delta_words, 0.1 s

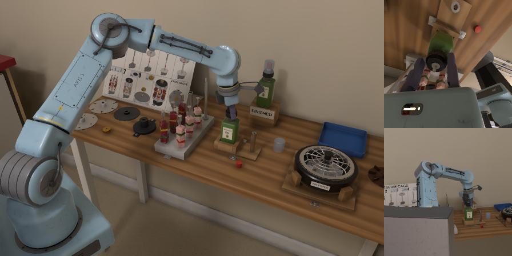R 129 554 888, 19 98 3, 13 1 -99, 48. Base. Camera 701, 0 56 83, 100 1 0

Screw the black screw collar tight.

R right 6 near 1 tipnear 1 ccw 14 tipleft 3 B500500500
